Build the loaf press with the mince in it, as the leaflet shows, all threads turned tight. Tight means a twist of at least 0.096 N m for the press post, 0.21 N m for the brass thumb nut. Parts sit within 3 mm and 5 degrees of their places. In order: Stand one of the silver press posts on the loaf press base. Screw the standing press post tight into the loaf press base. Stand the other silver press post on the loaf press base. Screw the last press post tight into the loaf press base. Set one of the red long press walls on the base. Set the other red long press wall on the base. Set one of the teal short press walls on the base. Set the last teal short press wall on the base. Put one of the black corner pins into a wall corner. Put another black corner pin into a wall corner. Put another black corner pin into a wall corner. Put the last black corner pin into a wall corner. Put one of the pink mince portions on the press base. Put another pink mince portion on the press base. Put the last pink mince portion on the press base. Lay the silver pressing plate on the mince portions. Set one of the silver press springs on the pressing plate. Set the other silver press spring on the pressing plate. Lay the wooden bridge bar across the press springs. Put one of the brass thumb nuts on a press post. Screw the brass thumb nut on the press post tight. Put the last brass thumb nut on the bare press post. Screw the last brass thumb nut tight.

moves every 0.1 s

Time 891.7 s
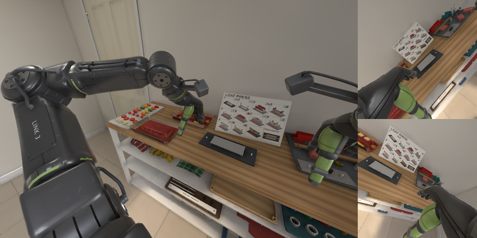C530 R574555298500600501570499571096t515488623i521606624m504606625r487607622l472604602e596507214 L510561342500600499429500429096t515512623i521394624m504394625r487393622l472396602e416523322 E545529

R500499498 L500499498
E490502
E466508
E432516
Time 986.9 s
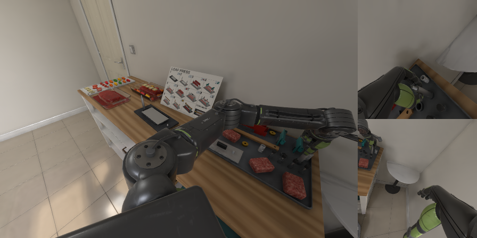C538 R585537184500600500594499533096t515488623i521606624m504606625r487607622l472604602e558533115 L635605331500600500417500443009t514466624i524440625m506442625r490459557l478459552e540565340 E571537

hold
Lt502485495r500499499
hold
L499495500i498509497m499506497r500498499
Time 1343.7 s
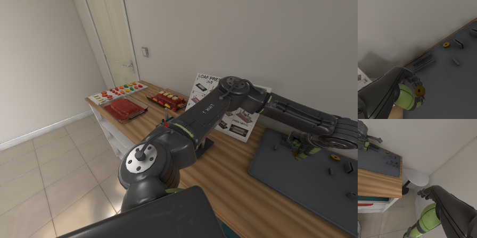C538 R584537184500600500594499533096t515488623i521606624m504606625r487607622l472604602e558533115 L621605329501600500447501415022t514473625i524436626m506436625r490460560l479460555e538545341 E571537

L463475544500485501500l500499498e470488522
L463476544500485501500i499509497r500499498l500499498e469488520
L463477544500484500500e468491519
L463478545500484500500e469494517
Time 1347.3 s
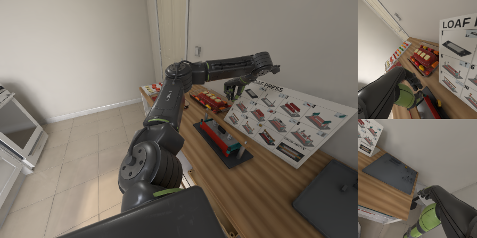C538 R585537184500600500594500533096t515488623i521606624m504606625r487607622l472604602e558533114 L568577392500600500522500402003t516460622i523444623m506441623r490457556l478458551e498539359 E571537

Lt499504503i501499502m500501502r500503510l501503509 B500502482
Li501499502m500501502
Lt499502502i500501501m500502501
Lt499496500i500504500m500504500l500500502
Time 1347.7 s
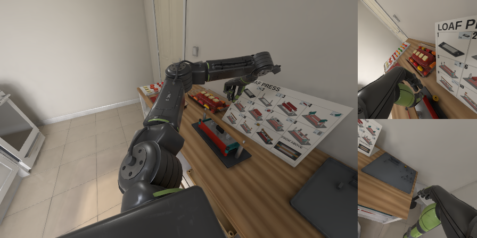C538 R585537184501600500594499533096t515488623i521606624m504606625r488607622l472604602e558533114 L568577392499600500522500402005t515464625i524444625m506443625r490460565l479461560e498539359 E571537

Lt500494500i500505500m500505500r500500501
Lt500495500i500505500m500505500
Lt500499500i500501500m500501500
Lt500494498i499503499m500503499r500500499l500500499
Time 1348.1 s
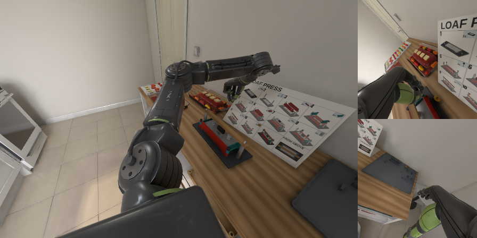C538 R585537184500600500594499533096t515488623i521606624m504606625r488607622l472604602e558533115 L568577392499600500522500402000t515459625i524448626m506447625r490460566l479461560e498539359 E571537

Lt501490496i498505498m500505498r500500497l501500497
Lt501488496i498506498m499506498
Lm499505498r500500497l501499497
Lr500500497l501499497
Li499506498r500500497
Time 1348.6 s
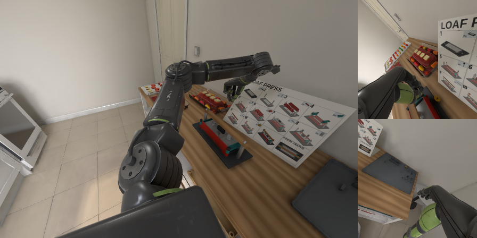C538 R585537184500600500594499533096t515488623i521606624m504606625r488607622l472604602e558533115 L568577392500600500522500402000t515456624i523449625m506449625r490460562l479461556e498539359 E571537

Lr500500497l500500498
Lr500499497l500500498
L496500500t500496498i499503499m500502499l500500498
L487503503500498500500t500498499i500501499m500501499l500499498
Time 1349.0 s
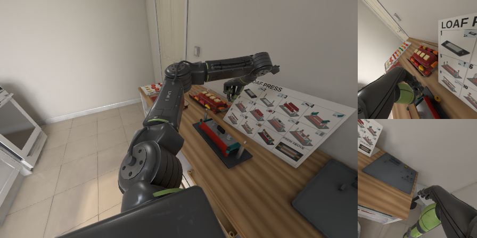C538 R585537184500600500594499533096t515488623i521606624m504606625r488607622l472604602e558533115 L567577393499600500522500402000t515457624i524450625m506449625r490459558l479460553e498539359 E571537

L475506507500495500500r499499500l500499500
L463510510500493500500r500499501
L456513512500492499500l500500502
L454515513500492499500i499502500r500500502
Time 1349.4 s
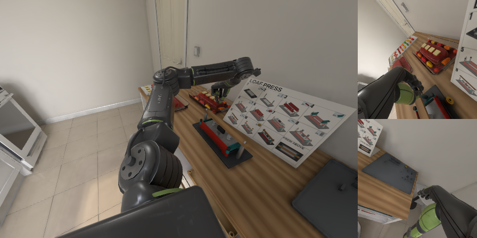C538 R585537184500600500594499533096t515488623i521606624m504606625r488607622l472604602e558533114 L552582397500600500532500405000t515458624i524449625m506449625r490458559l478459554e486544361 E571537

L457516511500493500500
L468516508500494501500
L481513505t500496499i499503499
L492507502500498500500
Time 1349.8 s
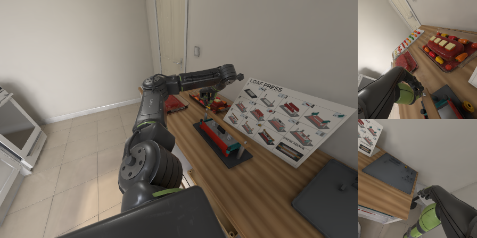C538 R585537184501600500594499533096t515488623i521606624m504606625r488607622l472604602e559533114 L540589401500600500539500408000t515458624i524450626m506449625r490459560l478460554e476551362 E571537

L498501500
hold
hold
Li499501499
L500499499t500505501i502491502m500505496
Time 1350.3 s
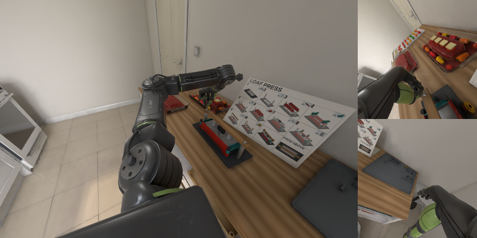C538 R585537184501600500594499533096t515488623i521606624m504606625r488607622l472604602e558533114 L540589401500600500540500408000t514458624i524450625m506449625r490459560l478460554e475552362 E571537

Lt500523504i501473504m499512481r500500501l501500501
Lt499534503i497457501m499512463r500501503l500500502
Lt500540499i492458497m500504458r500502504l500500502
Lt501534496i493473496m501496471
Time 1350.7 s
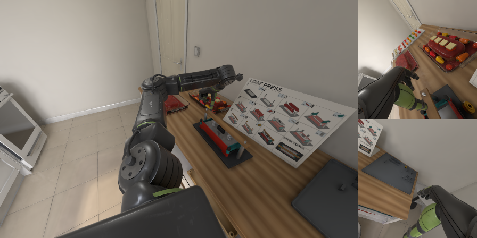C538 R585537184501600500594499533096t515488623i521606624m504606625r488607622l472604602e559533114 L540589401500600500540500408049t514495627i520403627m505460582r490460564l478460556e475552362 E571537

Lt501523496i494486496r500500502l500500502
Lm501498496r500500502
hold
Lr500500501
Ll501501502
L501499499
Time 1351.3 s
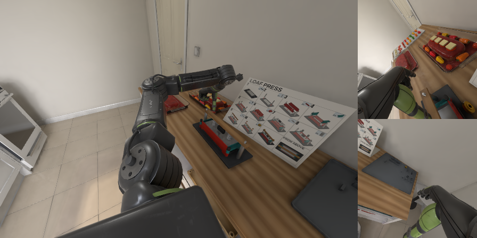C538 R585537184501600500594499533096t515488623i521606624m504606625r488607622l472604602e558533114 L540589401500600500540500408071t515512623i515394624m506457575r490460566l478460559e475552362 E571537

L503500498500500501500l500501501
L505501498
L508502497500500502500
L510503497499500502500
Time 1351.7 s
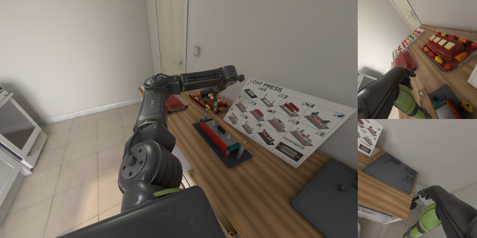C538 R585537184501600500594499533096t515488623i521606624m504606625r488607622l472604602e559533114 L541590400499600500540500408071t515512623i515394624m506457575r490460566l478461560e478551362 E571537

L511504496499500503500l501500500
L512505496499500503500e516493500
L513506496499500503500e516491499
L514505496498500503500t500487502i500507502
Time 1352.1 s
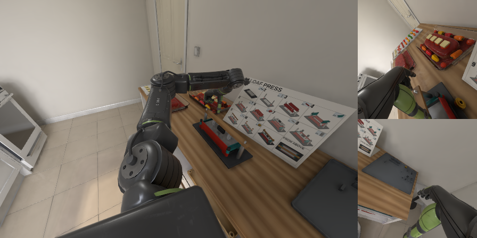C538 R585537184501600500594499533096t515488623i521606624m504606625r488607622l472604602e558533114 L547592399494600498540500408071t515512623i515394624m506457575r490460566l479461560e484548362 E571537

L515506495498500503500t500483502i500511502
L516508494498500503500t500485501i500512501
L517509495499500503500t500490500i500511500
L517509495499500504500t500490500i500510500
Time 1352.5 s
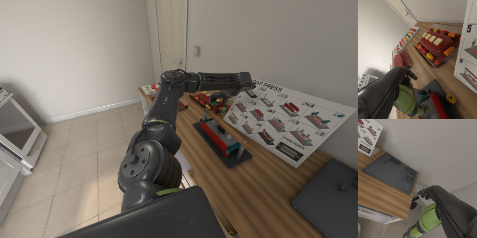C538 R585537184501600500594499533096t515488623i521606624m504606625r488607622l472604602e558533115 L554596397489599495540499408047t515495625i516409626m506457575r490460566l479461560e493546361 E571537

L516509495499500504500t500487500i500511500
L515510495498500503500t500489500i500511500
L514511496498500503500t500498500i500510500
L514511496499500503500t500499500i500505500
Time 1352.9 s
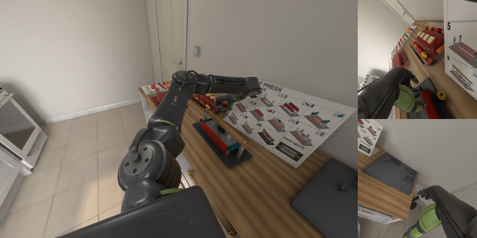C538 R585537184501600500594499533096t515488623i521606624m504606625r488607622l472604602e558533115 L560601395483598492540499408028t515483625i516422626m506457575r490460566l479461560e503546360 E571537

L512512496499500502500t500498500i500503500
L509512496499500502500t500496499i500504499m500500499r500499499l500500499
L506511497t500499500i500501500r500499500l500501500
L505510498500500501500t500499500l500500501
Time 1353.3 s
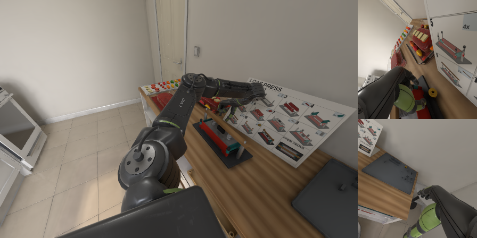C538 R585537184500600500594499533096t515488623i521606624m504606625r488607622l472604602e558533115 L565607394480598490540499408024t515481624i516427625m506457574r490460566l479461559e510548358 E571537

L502510499l500500501
L501509499m500500501
L500507500
L499504500
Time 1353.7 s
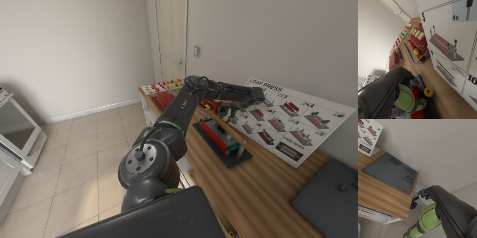C538 R585537184500600500594499533096t515488623i521606624m504606625r488607622l472604602e558533115 L566611394480597490540499408024t515481625i516425626m506457574r490459566l479461560e512550358 E571537

L499502499
hold
hold
L499505499
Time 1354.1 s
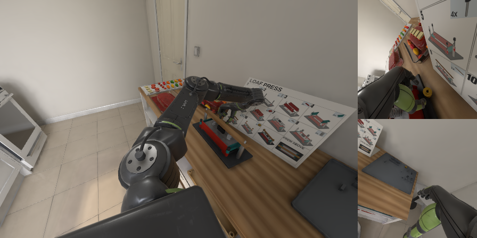C538 R585537184500600500594499533096t515488623i521606624m504606625r488607622l472604602e558533115 L566612393480597490540499408024t515481625i516425626m506457575r490459566l479461560e512550358 E571537

L498512499e502503500
L497515499e501503500
L497515499
L496514499
